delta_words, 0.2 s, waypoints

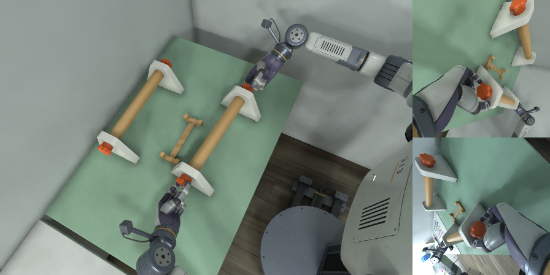R 99 765 544, -52 0 -85, -42 87 25, 34, tips 15 12 124, 15 79 126, 6 44 68, -10 41 60, -22 41 54. L -109 765 215, 54 0 84, 48 -82 -31, 32, tips 14 -15 124, 15 -80 126, 7 -44 68, -10 -41 60, -22 -40 54. Base. Camera 1653, -5 90 43, 100 5 0

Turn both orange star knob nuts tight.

R left 1 away 1 tipaway 15 tipleft 24 close 4t500503500i500499500m500500504r500500504l501498504 L left 1 near 1 tipnear 16 tipright 24 close 1t501500500i500502500m500500504r500501503l501501504 B500500500
